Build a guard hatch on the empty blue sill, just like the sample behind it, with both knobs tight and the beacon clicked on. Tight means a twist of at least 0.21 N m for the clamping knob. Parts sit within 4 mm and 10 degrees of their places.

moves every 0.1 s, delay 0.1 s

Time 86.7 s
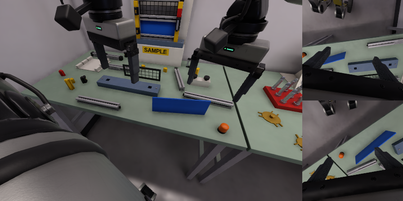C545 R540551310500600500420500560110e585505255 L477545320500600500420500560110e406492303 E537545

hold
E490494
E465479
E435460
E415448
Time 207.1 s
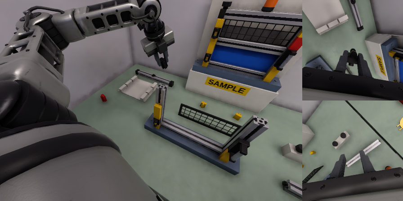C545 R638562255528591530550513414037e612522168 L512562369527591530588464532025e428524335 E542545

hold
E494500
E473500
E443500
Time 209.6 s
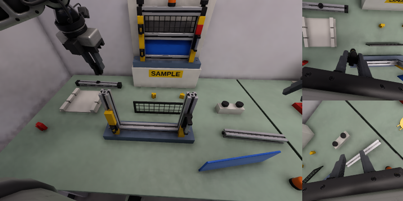C545 R611562316511591540584513447037e627522227 L451554345508597522595500467025e390520292 E515545

L505492485497536508500
L505492485497536507500
L505492485497537507500
L505492485496537506500
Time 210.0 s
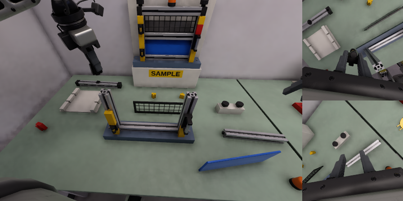C545 R611562316511591540584513447037e627522227 L453550338506599513558508419025e392518294 E515545

L505492485496537505500e504494503
L505493485496537504500
L505494484496537503500
L505496484496537503500
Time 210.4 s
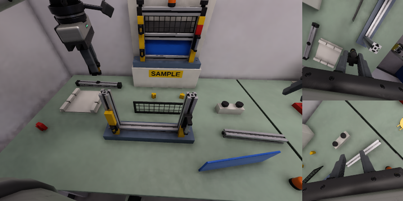C545 R611562316511591540584513447037e627522227 L455548331504600505506504400025e393517296 E515545

L505497484496537502500
L505499484495537501500
L506501484495537500500e503500503
L506502484495537500500e502499502
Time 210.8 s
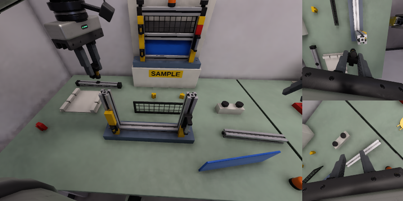C545 R611562316511591540584513447037e627522227 L458547324503600496452498412025e395517297 E515545

L506502483496537499500
L506502483495537498500
L505503483495537497500
L505503483495536497500
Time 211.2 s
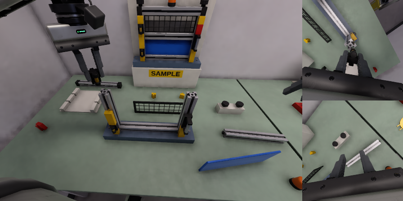C545 R611562316511591540584513447037e627522227 L460548318501599489416495446025e396517298 E515545

L505502483494536496500e502496501
L505502486494532496500e502492500
L505501488496527496500e502499502
L503501492498517497500e502502502
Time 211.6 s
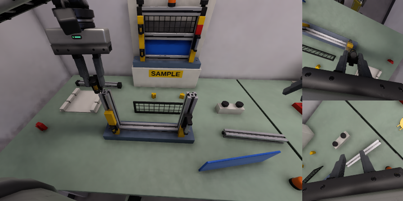C545 R611562316511591540584513447037e627522227 L462549311499598481400498493025e397517299 E515545

L501501497499507499500
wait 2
L500500500500500500500
hold
L500501500
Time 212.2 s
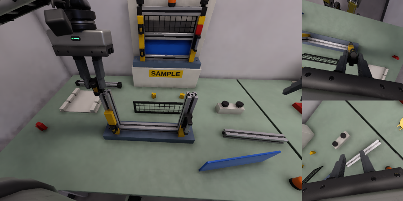C545 R611562316511591540584513447037e627522227 L462549310499598480400500504025e398517300 E515545

L500506500499500500500
L499512500497501499500
L499513500
L500510500
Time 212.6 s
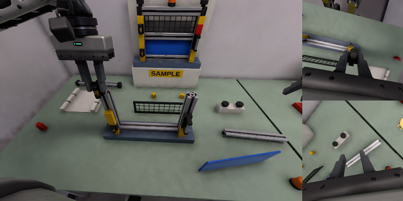C545 R611562316511591540584513447037e627522227 L462553310500597477400501505025e397519299 E515545

L500508500
L500507500
L500505500
hold
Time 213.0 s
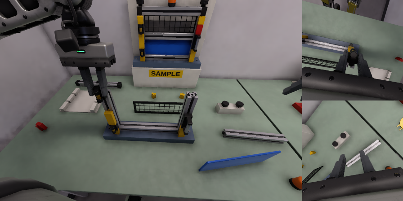C545 R611562316511591540584513447037e627522227 L462556310500597478400501505025e396520299 E515545

hold
hold
L500503500500500500509
L500507500
L500509500
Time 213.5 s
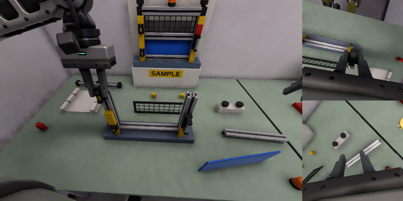C545 R611562316511591540584513447037e627522227 L462557310500597478400501505025e396521299 E515545

L500508500501500500500
L500507500506500500500
L500506500511499500509
L500504501514500499500
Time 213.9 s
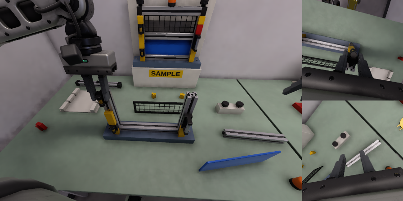C545 R611562316511591540584513447037e627522227 L462561310500599486400500505026e395522298 E515545

L500506501513500499500
L500518501508500500500
L500528500
L500526500e497506498
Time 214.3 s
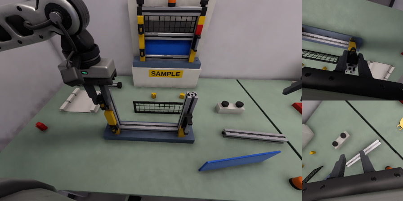C545 R611562316511591540584513447037e627522227 L462568310500600498400500505026e393524296 E515545

L500517500
L500508500
hold
hold
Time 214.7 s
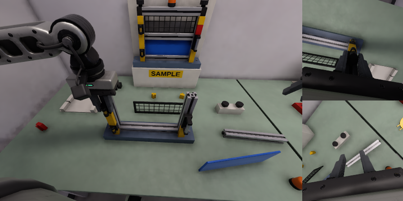C545 R611562316511591540584513447037e627522227 L462573310500600498400500505026e392525296 E515545

L500500500500500500522
hold
hold
hold
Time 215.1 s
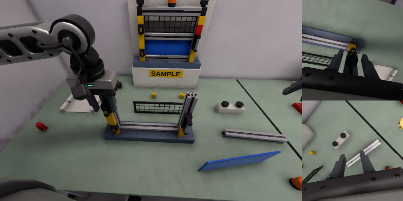C545 R611562316511591540584513447037e627522227 L462573310500600498400500505048e392525296 E515545

L500498499
L500487495
L500477489500497500500
L503478483501486500500
L506484479502474500500
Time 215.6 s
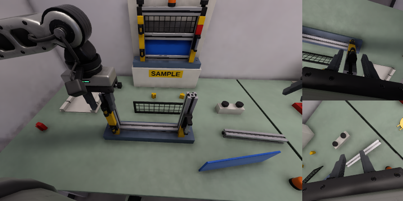C545 R611562316511591540584513447037e627522227 L463566307500600499400500501048e392523296 E515545

L508489482502468499500
L509493489502465499500
L511496499502464499500e509488506
L512497508502465499500
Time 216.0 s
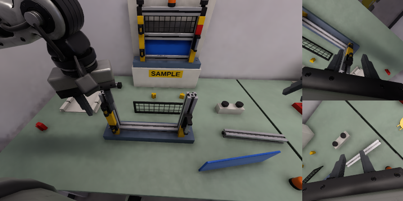C545 R611562316511591540584513447037e627522227 L466562301501600503411502454048e395518298 E515545

L513498518502465498500
L513499524502465497500
L514500526502465497500
L514500526502465497500
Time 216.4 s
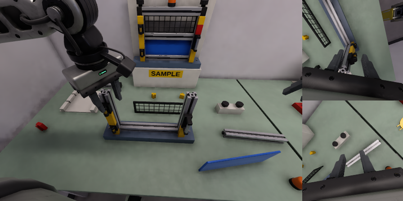C545 R611562316511591540584513447037e627522227 L472561309501600506446506416048e400516302 E515545

L514500526502465497500
L514500526503465497500e513493508
L514500526503465496500
L514500526503465495500
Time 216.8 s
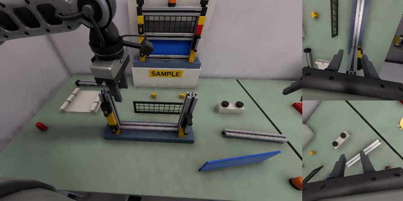C545 R611562316511591540584513447037e627522227 L478561320501599510496510401048e407514306 E515545

L513500526502465495500
L513500526502465495500
L514500526502465495500
L514500526502466495500
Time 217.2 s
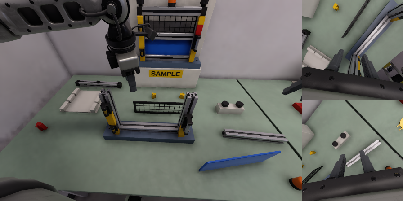C545 R611562316511591540584513447037e627522227 L484561331502599514548511413048e413514309 E515545

L514500526502466494500
L514500527502465493500e516496506
L515503528502465493500
L515509530502467494500
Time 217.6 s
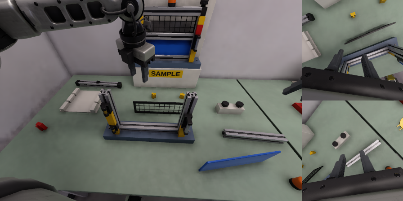C545 R611562316511591540584513447037e627522227 L490561343503598518586507449048e421513313 E515545

L515524533502474495500
L515538535501481496500
L513546534501490497500
L511550531501497499500
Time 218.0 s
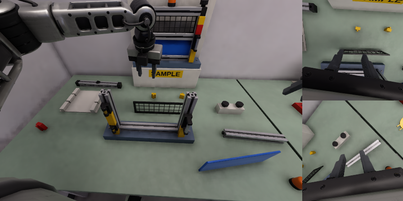C545 R611562316511591540584513447037e627522227 L496573357503598520598501482048e430520317 E515545

L510551529
L510550527
L509545524
L508538520
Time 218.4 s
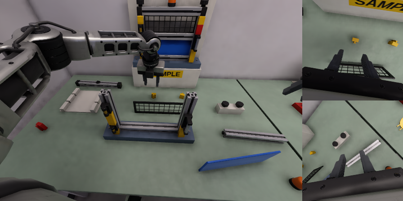C545 R611562316511591540584513447037e627522227 L500592368503598520599501484048e438529319 E515545

L505523513
L502510506
hold
L500501500
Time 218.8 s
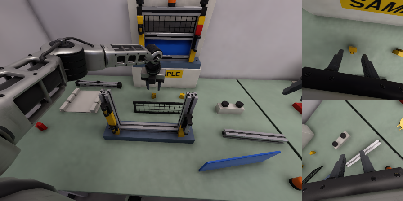C545 R611562316511591540584513447037e627522227 L502603374503598521599501483048e445535319 E515545

hold
hold
Le501492500
Le504484501
Re500501500 L501499500e506480500
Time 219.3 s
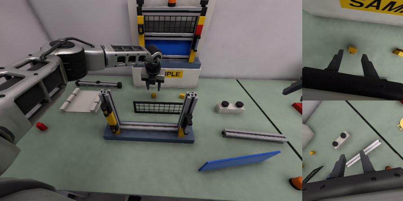C545 R611562316511591540584513447037e627523227 L502604374503598521599501483048e446532319 E515545

Le508482500
Le509481499
Le510480498
Le511480497
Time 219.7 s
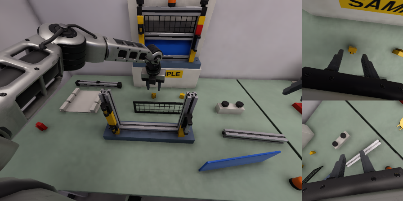C545 R611562316511591540584513447037e627522227 L502603374503598521599501483048e450523319 E515545

Le512483497
Le513484496
Le514485496
Le511490497
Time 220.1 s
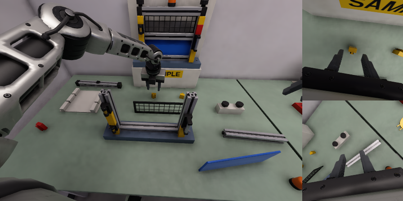C545 R611562316511591539584513447037e627522227 L502603374503598521599501483048e455517318 E515545

hold
hold
hold
L501513503
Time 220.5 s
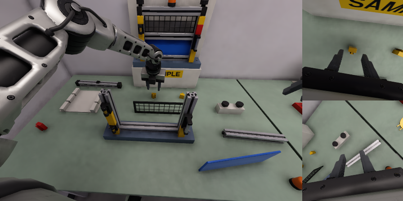C545 R611562316511591540584513447037e627522227 L502603374503598521599501483048e456516317 E515545

L501526505499499499500e499529505
L501531506e497535504
L500527506e501530502
L501517503e503519501
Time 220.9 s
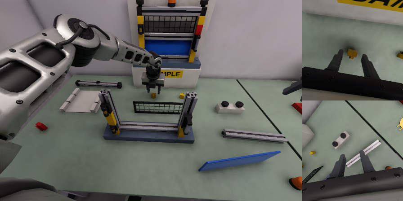C545 R611562316511591540584513447037e627523227 L503613376504598520599500484048e457528319 E515545

L501508502e500510501
Le499504500
hold
L500500500
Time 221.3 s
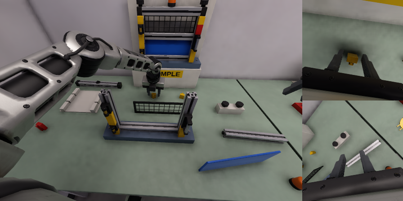C545 R611562316511591540584513447037e627522227 L503617377504598520599500484048e457531319 E515545

hold
L500500500500500500460
L500500500500500500460
L500500500500500500460
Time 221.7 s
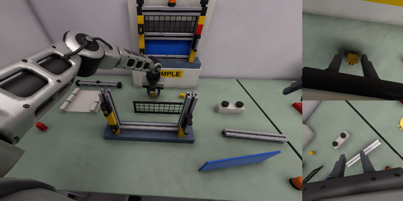C545 R611562316511591540584513447037e627522227 L503617377504598520599500484030e457531319 E515545

L500500500500500500490
L500498500500500500490
L500486499500501500490e493493501
L498471497499504501500e486485501
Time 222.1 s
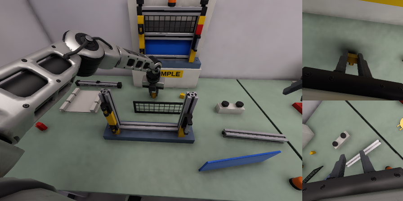C545 R611562316511591540584513447037e627522227 L503615377504598520599500483025e456530319 E515545

L493463489498516503500
L488463481497528505500
L486464477496535506500
L485464476496537507500
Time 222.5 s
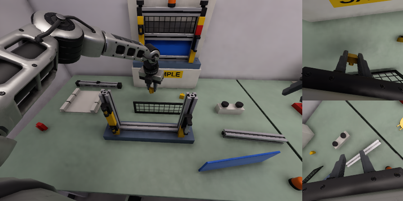C545 R611562316511591539584513447037e627522227 L499599370504599515586505450025e445519319 E515545

L485464475495537506500
L485463475495537505500
L485463475495537504500
L486464475495537504500
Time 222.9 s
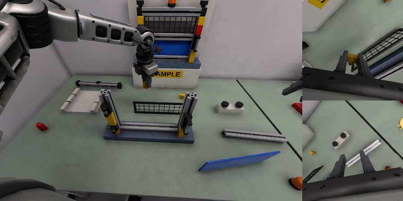C545 R611562316511591540584513447037e627522227 L493585361503600509553506415025e436512316 E515545

L486464475495537503500
L485464475495538502500e480485489
L485464475495538501500
L485464476495537501500
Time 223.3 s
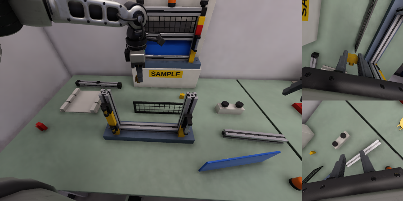C545 R611562316511591540584513447037e627522227 L486567349502600501493501400025e424504311 E515545

L485464476495537500500
L485465474495538500500e484490489
L484470472495538499500e484490488
L482478470494537498500e481495488
